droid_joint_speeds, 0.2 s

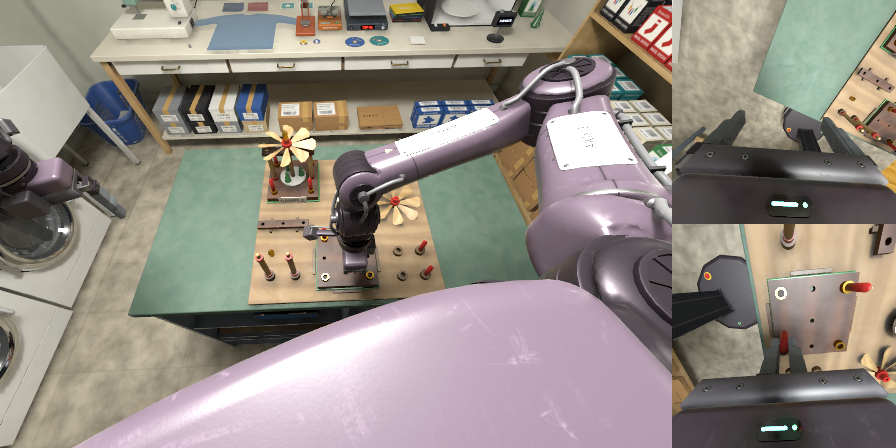R joints 85 46 -112 123 -70 -16 95, 338 -161 132, 0 0 -100, 94 -35 0, 12. L joints 125 43 -130 90 -75 25 132, 532 294 322, 0 0 -100, 0 -100 0, 110. Torso joints 898. Base. Head -23 59. Camera 120 -26 733, 48 -21 -86, -39 -92 0

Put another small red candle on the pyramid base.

[-0.10, -0.69, 0.18, -0.42, -0.10, 0.11, 0.32, 0.93, -0.01, -0.01, 0.00, -0.01, 0.00, 0.00, 0.00, 0.00, 0.000, 0.000, 0.000, 0.00, 0.00, 0.00]
